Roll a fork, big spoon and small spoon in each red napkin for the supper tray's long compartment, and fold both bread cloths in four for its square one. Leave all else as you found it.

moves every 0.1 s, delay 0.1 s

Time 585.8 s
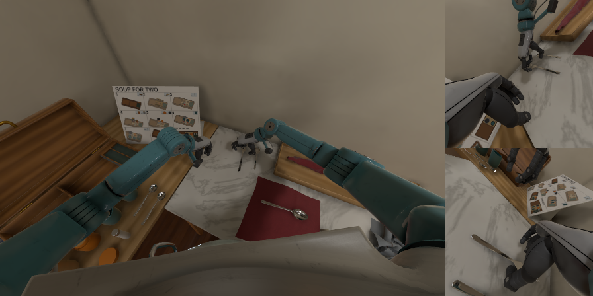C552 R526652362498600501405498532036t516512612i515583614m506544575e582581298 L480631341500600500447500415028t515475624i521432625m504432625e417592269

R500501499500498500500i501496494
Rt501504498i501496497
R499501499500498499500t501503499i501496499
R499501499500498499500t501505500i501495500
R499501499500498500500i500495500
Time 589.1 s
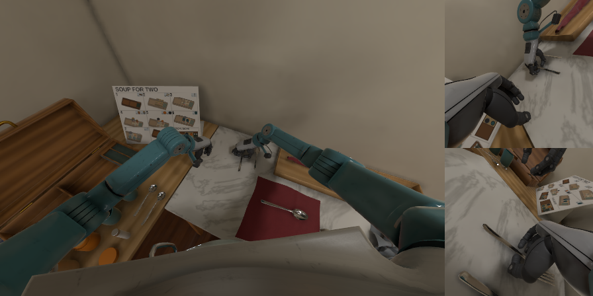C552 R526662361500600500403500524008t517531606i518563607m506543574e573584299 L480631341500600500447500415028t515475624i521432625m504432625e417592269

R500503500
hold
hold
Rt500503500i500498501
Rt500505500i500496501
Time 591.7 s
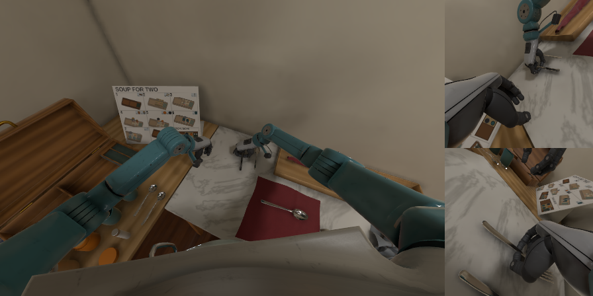C552 R526661361500600500403500524000t518536606i519555607m506544565e573584298 L480631341500600500447500415028t515475624i521432625m504432625e417592269

R500491500e508495502
R499490500e509494503
R500490500e508497501
R500491500e506498500
R500494500
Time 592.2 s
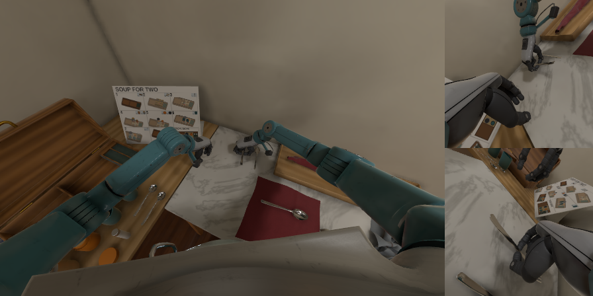C552 R526656361500600501403500524000t518536606i519555607m506544565e578582299 L480631341500600500447500415028t515475624i521432625m504432625e417592269

hold
hold
hold
Rt501506498i500495498m500501500
Rt502509496i501491496
Rt502510495i502491495m500501499
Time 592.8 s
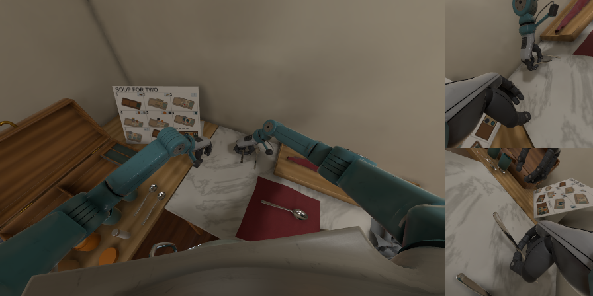C552 R526655361500600500403500524000t518537605i519554607m506544565e579581299 L480631341500600500447500415028t515475624i521432625m504432625e417592269

Rt501508496i502492495m500501498
R500499499
R500499498i499493496
R500498497500501500500t501508496i502492496
R500497496499502500500t501509496i501492496
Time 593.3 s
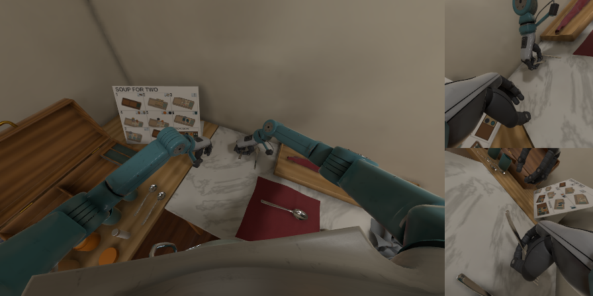C552 R526655361500600501403500524000t518540605i521550606m506545563e579581299 L480631341500600500447500415028t515475624i521432625m504432625e417592269

hold
Rt501507497i501494497m500501498
R500500500t500502499i500498499m500501497
R500501500t500500499i499500500m500500499
R500502500m500499503
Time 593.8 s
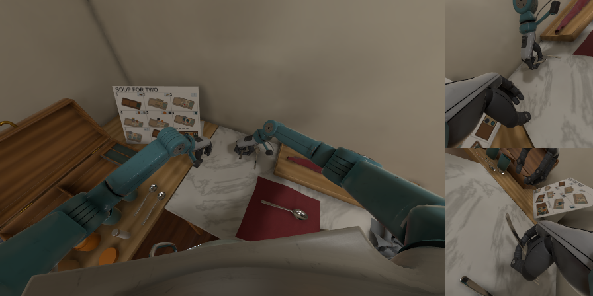C552 R526654360500600500403500526000t518540606i520550607m506546561e581581298 L480631341500600500447500415028t515475624i521432625m504432625e417592269

R500504500m500498505
R500505500t500501500m500499505
R500506500500501500500
R499506501m500500502
R499506501m500500502
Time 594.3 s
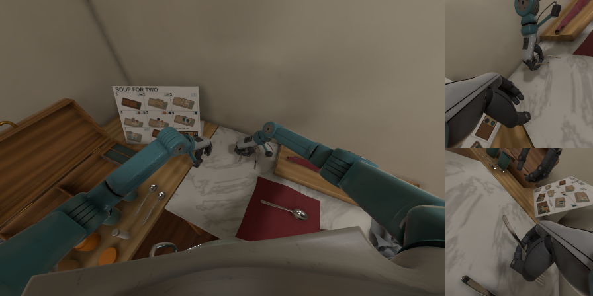C552 R526656360500600500404500527000t518539606i519551607m506544566e580582298 L480631341500600500447500415028t515475624i521432625m504432625e417592269

R500506500
R500507500
R500507500
R500506501
R500506501500501500500
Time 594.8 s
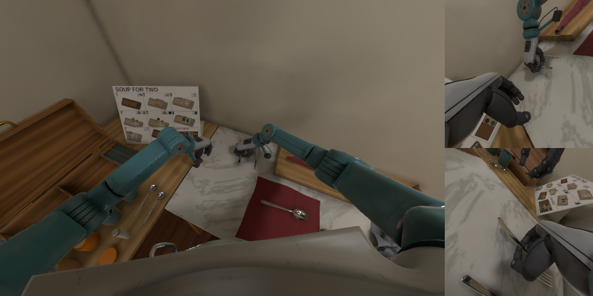C552 R526660360500600500404500527000t518539606i519551607m507544568e577583298 L480631341500600500447500415028t515475624i521432625m504432625e417592269

R499505500
R500504500
R500502500i500499500m500500501
Rt500499500i500502500m500499503
Rt500498500i499506500m500500505
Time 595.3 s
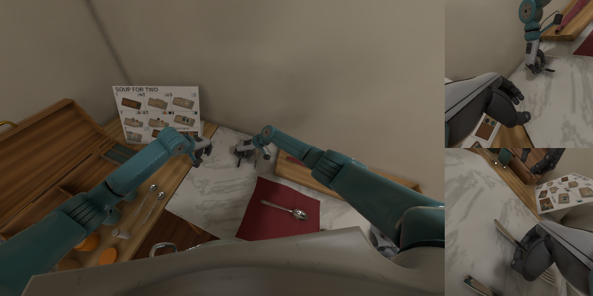C552 R526662360500600500404500527000t518539606i519551608m507544568e575584298 L480631341500600500447500415028t515475624i521432625m504432625e417592269

Rt500497500i499506500m500500505
Rm500500502
Rm500500502
Rt500497500i499504500
Ri499504500
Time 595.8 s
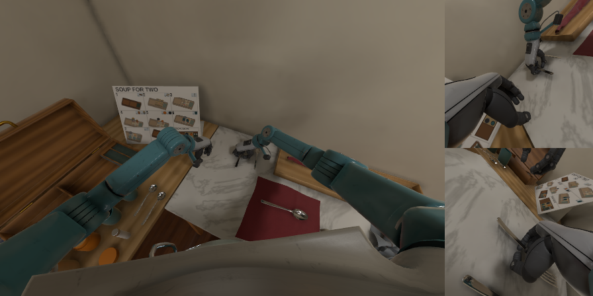C552 R526662360500600500404500527000t517536606i518558608m507544574e575584298 L480631341500600500447500415028t515475624i521432625m504432625e417592269

Ri499504500
Rt500498501i500503500m499500500
Rt500496501i499505500
Ri500503500
Rt500498500i500501500
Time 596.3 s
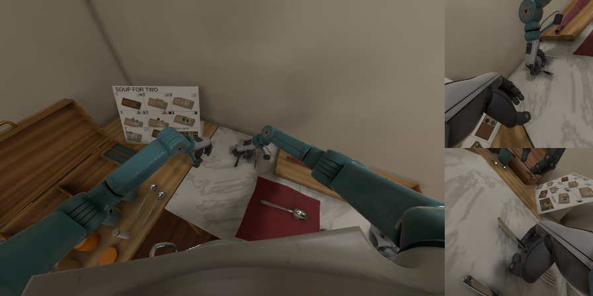C552 R526662360500600500404500527009t517531607i517565608m506544574e575584298 L480631341500600500447500415028t515475624i521432625m504432625e417592269

Ri500498500
hold
hold
hold
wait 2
R501499500501500501500t500497500i500502500
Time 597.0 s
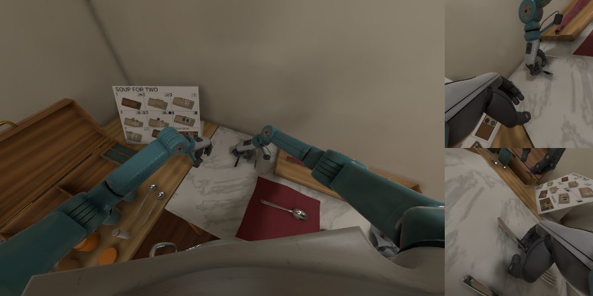C552 R526662360500600500404500527008t517530607i518564608m506543574e575584298 L480631341500600500447500415028t515475624i521432625m504432625e417592269

R502497501501500502500
R503497501501500503500t500495500i500504499
R503497500501500504500t500498500i500502499
R503497499501500504500t499495500i499505500
R503497500501500503500t499498500i499503500
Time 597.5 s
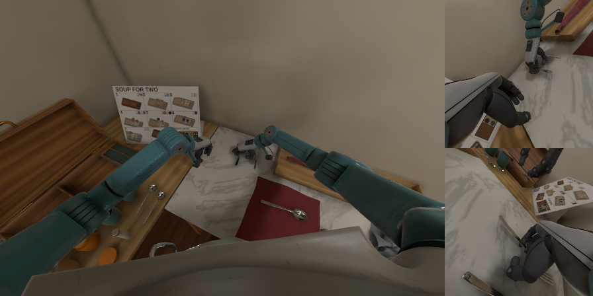C552 R527661361495600501404495527014t517526606i518568608m506544574e577584297 L480631341500600500447500415028t515475624i521432625m504432625e417592269

R503497500501500503500t499495500i499505500
R502497500501500503500t500498500i500502500
R502497500501500504500t500494500i500505500
R503497500501500504500t500497500i500502500
R503497500501500503500t499494501i499506500
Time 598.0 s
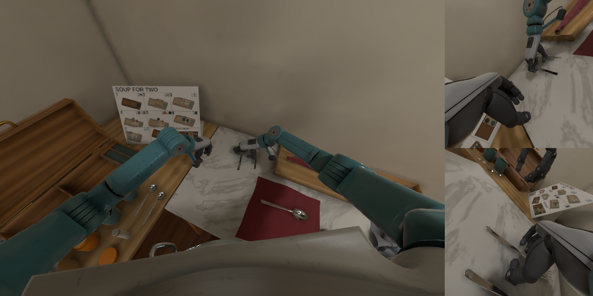C552 R528659361489599503404488527024t517520606i517574608m506544574e579585295 L480631341500600500447500415028t515475624i521432625m504432625e417592269

R502497501501500503500i499504500
R501498500
Rt500499500
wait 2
R500500501i500499500
R499500502500500499500t500503500i501497499m501500498
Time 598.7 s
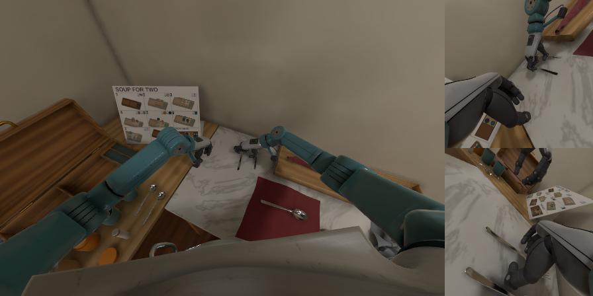C552 R528658361485599504405485527030t516516607i516578608m506544574e581586294 L480631341500600500447500415028t515475624i521432625m504432625e417592269

R498500504500500497500t500503499i500497500m501500500
R498500505499500496500t500502499i500498499m500500499
R498500505499500497500t500502499i500498500m500500501
R498501505499499497500t500501500i500499500
R497500505499499496500t500503500i500497500m500500499
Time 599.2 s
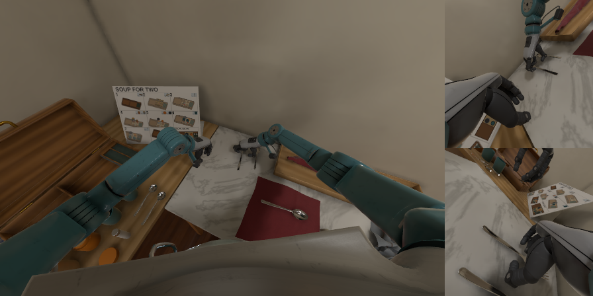C552 R528658363490599503404489527026t516518606i516575607m506544573e578584296 L480631341500600500447500415028t515475624i521432625m504432625e417592269

R497500505499500496500t501504500i501496500m500500501
R498500505499500496500i501495500
R497500505499500496500t501505500i500495500m500500501
R498500505499500496500t501507500i500496500
R498501505499499497500t500502500i500496501
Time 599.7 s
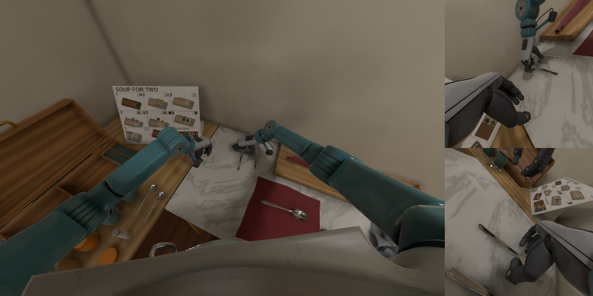C552 R527658365496600501404496527018t517523606i517569607m506543575e573582300 L480631341500600500447500415028t515475624i521432625m504432625e417592269

R498502504499499498500t500501500i500496501
R499504503t500501500i500496500
R500506502500500499500t500503500
R500506502t500504500
R501505502t500500499i500498499
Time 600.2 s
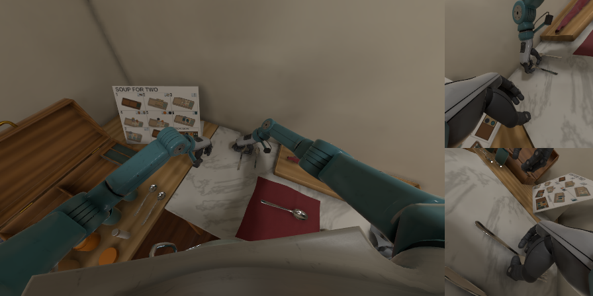C552 R526660367500600500403500526011t517528607i518564608m506543574e565580303 L480631341500600500447500415028t515475624i521432625m504432625e417592269

R501506501t501502499i501496499m500500497
R500505501t500499500i500499500m499500500e477490506
R500503500t500502500i500498500m500500499e476488506
R500501499i500502501m500500502e485492504
Rt500501500e494496501
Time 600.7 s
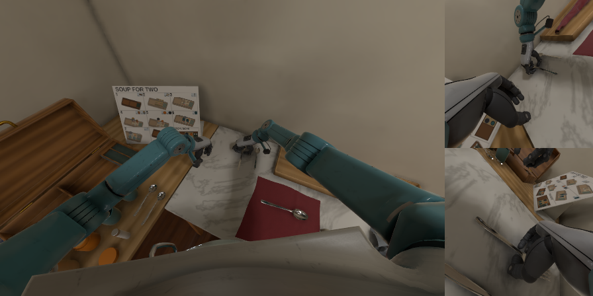C552 R526662367500600500403500526008t517530606i518562607m506543573e555575305 L480631341500600500447500415028t515475624i521432625m504432625e417592269

hold
hold
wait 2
Rt500505501i500495500
hold
Rt500504500i500495500
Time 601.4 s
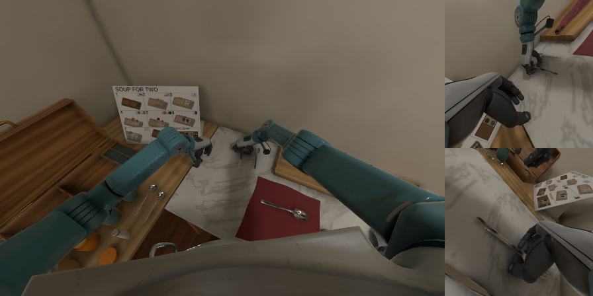C552 R526662367500600500403500526006t517532606i518563608m506543574e553574306 L480631341500600500447500415028t515475624i521432625m504432625e417592269

Ri500494500
Rt500501500i501495500
Rt500501500i501494500
Rt500502500i500499499
Rt500500499i500498498m500500499
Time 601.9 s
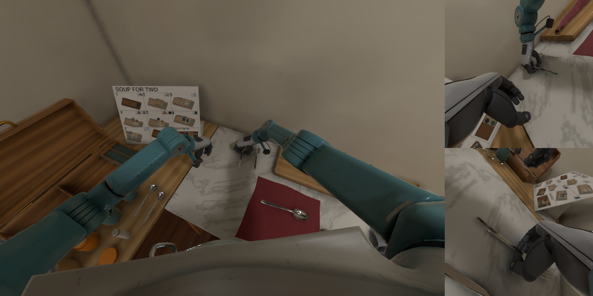C552 R526662367500600500403500526000t517536607i519554609m506543574e553574306 L480631341500600500447500415028t515475624i521432625m504432625e417592269

Rt501502498i501497497m500500497
Ri501496498
Rt501503498m500500497
Ri500497499m500500497
Rt500503499m500500497
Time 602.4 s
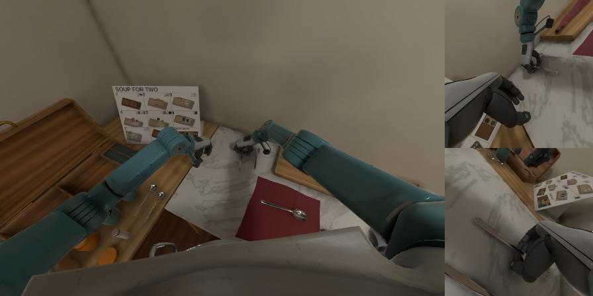C552 R526662367500600500403500526000t518536606i519553607m506543571e553575306 L480631341500600500447500415028t515475624i521432625m504432625e417592269

Ri500497499m500500497
Rm500500497
Rt500502500m500500497
Ri500498499m500500497
Rm500501498
